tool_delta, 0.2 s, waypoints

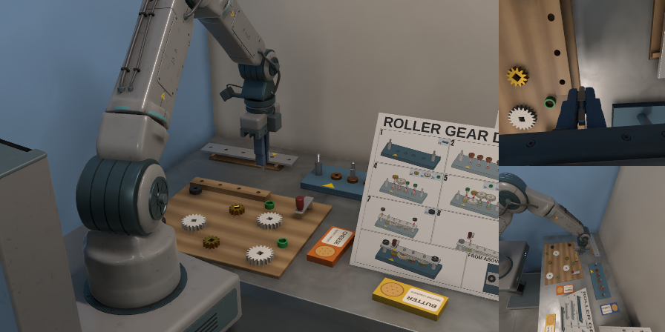R -2 671 1394, 0 100 0, 46 0 89, 9. Base. Camera 765, -2 44 90, 100 5 0

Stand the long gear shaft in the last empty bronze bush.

R461530495500500501491 B500500500
